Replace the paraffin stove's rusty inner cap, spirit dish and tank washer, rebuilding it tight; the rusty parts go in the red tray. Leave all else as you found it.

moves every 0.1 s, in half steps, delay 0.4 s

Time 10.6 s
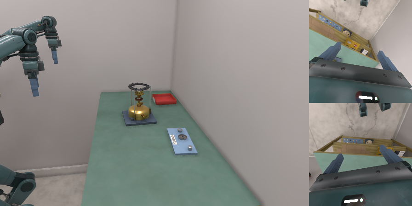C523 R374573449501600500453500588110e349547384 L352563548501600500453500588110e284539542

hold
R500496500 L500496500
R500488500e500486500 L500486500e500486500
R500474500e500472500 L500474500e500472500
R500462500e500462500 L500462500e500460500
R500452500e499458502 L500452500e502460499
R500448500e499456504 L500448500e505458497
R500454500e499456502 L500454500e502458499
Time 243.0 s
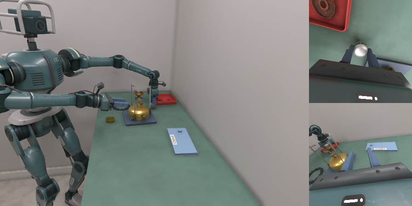C523 R465596483589519540541501409040e360570414 L500640580500600500526500403040e434572614

L460404441
L459406439
L460410435
L461420431
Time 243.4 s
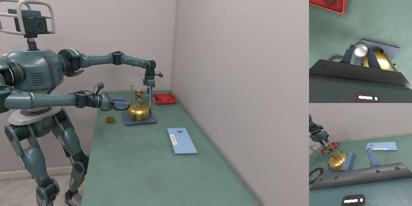C523 R465596483589519540541501409040e360570414 L493620570501600500526500403040e433566616

L466446428
L472476430
L481504443
L489524459
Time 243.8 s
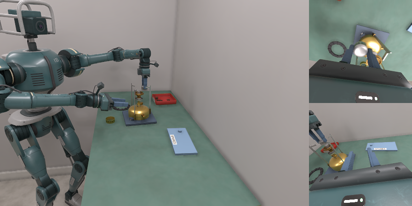C523 R465596483589519540541500409040e360570414 L484600557501600500526500403040e435560612

L494538478
L498540491
L500526500
hold
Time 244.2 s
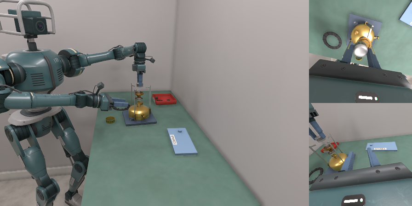C523 R465596483589519540541501409040e360570414 L478593543500600500526500403040e439556604

hold
L500500500
hold
L500502500
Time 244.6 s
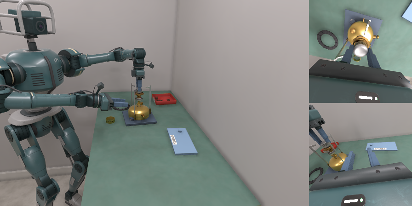C523 R465596483589519540541501409040e360570414 L477600540500600500526500403040e439559603

L500506500
L500510500
L500510500
L500510500
L500510500
hold
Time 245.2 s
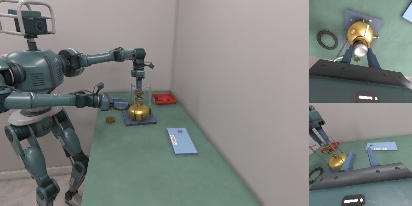C523 R465596483589519540541501409040e360570414 L477601540500600500526500403040e439559603

hold
L500502500500500500513
hold
hold
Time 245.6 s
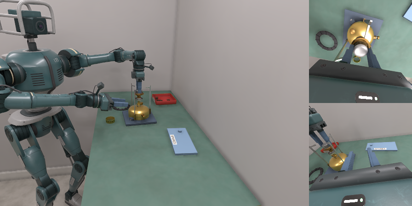C523 R465596483589519540541501409040e360570414 L477603540500600500526500403040e439560603

hold
L500496500
L500482500
L500462500
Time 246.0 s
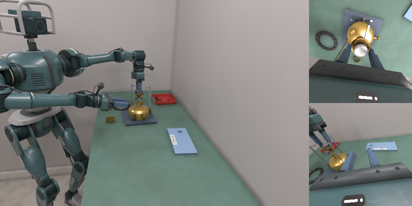C523 R465596483589519540541501409040e360570414 L477603540500600500526500403053e439560603

L495436496
L489420495
L477430492e498468493
L464458488
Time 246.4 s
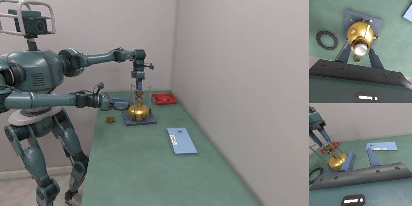C523 R465596483589519540541501409040e360570414 L477601540500600500526500403053e439560603

L447502483
L436542478500500500506
L432572477
L430590476500500500508
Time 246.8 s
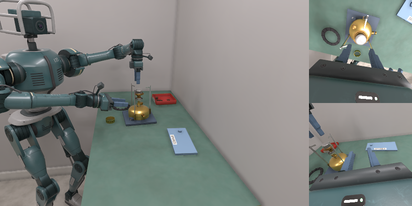C523 R465596483589519540541501409040e360570414 L474587538501600500526499403053e439554602

L432600477
L432602477
L436602478499500502500e505530495
L436602478e507530490
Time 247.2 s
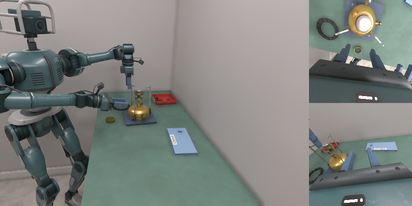C523 R465596483589519540541501409040e360570414 L460597534501600500526499403063e439556604

L438602478e509534484
L441598481500500500503e508534477
L456576486e507528481
L472554490
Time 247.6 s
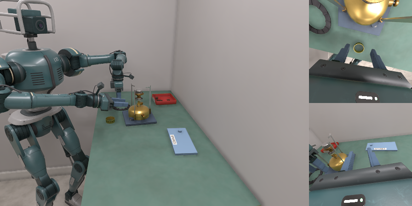C523 R465596483589519540541500409040e360570414 L446618529501600500526500403063e439563604

L487530494
L496512499
hold
hold
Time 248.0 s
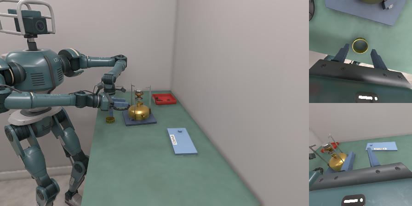C523 R465596483589519540541501409040e360570414 L435637525501600500526500403066e441570599

L500498500
hold
hold
L502498501
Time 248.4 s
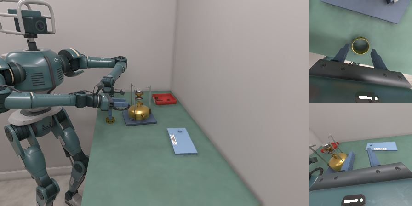C523 R465596483589519540541501409040e360570414 L434639525501600500526500403066e442572598

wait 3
L500514500
L500526500
L500528500
L501522498
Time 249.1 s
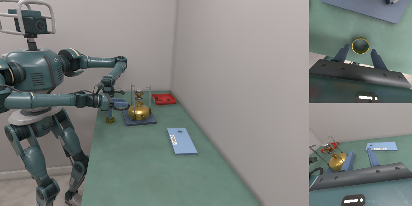C523 R465596483589519540541501409040e360570414 L435639525501600500526500403066e442572598

L500514500
L500504500500500500460
L502500501500500500460
L502498501500500500460
